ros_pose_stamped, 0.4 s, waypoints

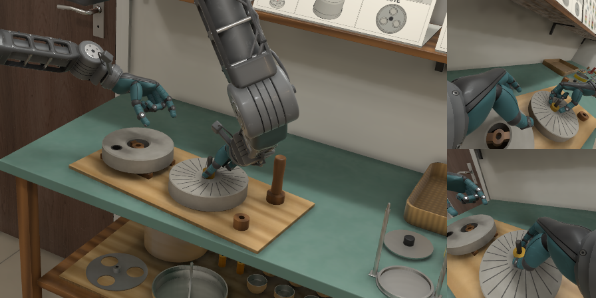R 328 -141 71, -15 57 -81, 96 27 1, 18, tips 16 23 124, 15 68 125, 6 45 63, -10 42 56. L 340 32 147, -13 -73 -67, -98 19 -2, 45, tips 15 -5 125, 15 -88 126, 6 -44 74, -10 -40 66. Base. Camera -950 -1010 927, 74 49 -46, 58 -81 8
right_pose: {position: {x: 0.3281, y: -0.1409, z: 0.0710}, orientation: {x: -0.574, y: -0.758, z: -0.191, w: 0.244}}
right_gripper: {position: 0.0184}
right_thumb: {thumb_x: 0.0163, thumb_y: 0.0234, thumb_z: 0.1241}
right_index: {index_x: 0.0152, index_y: 0.0684, index_z: 0.1253}
right_middle: {middle_x: 0.0064, middle_y: 0.0450, middle_z: 0.0625}
right_ring: {ring_x: -0.0099, ring_y: 0.0422, ring_z: 0.0555}
left_pose: {position: {x: 0.3398, y: 0.0320, z: 0.1467}, orientation: {x: 0.577, y: -0.710, z: 0.263, w: 0.306}}
left_gripper: {position: 0.0454}
left_thumb: {thumb_x: 0.0152, thumb_y: -0.0054, thumb_z: 0.1245}
left_index: {index_x: 0.0154, index_y: -0.0880, index_z: 0.1257}
left_middle: {middle_x: 0.0060, middle_y: -0.0438, middle_z: 0.0743}
left_ring: {ring_x: -0.0101, ring_y: -0.0402, ring_z: 0.0663}
base: {forward: 0.0000, left: 0.0000, turn_left: 0.000}

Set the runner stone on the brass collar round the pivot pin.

right_pose: {position: {x: 0.3293, y: -0.1339, z: 0.1304}, orientation: {x: -0.562, y: -0.768, z: -0.192, w: 0.242}}
right_gripper: {position: 0.0449}
right_thumb: {thumb_x: 0.0150, thumb_y: 0.0052, thumb_z: 0.1241}
right_index: {index_x: 0.0151, index_y: 0.0880, index_z: 0.1254}
right_middle: {middle_x: 0.0064, middle_y: 0.0440, middle_z: 0.0727}
right_ring: {ring_x: -0.0099, ring_y: 0.0408, ring_z: 0.0647}
left_pose: {position: {x: 0.3321, y: 0.0470, z: 0.1423}, orientation: {x: 0.552, y: -0.753, z: 0.241, w: 0.264}}
left_gripper: {position: 0.0452}
left_thumb: {thumb_x: 0.0153, thumb_y: -0.0054, thumb_z: 0.1245}
left_index: {index_x: 0.0154, index_y: -0.0882, index_z: 0.1257}
left_middle: {middle_x: 0.0060, middle_y: -0.0438, middle_z: 0.0744}
left_ring: {ring_x: -0.0101, ring_y: -0.0402, ring_z: 0.0664}
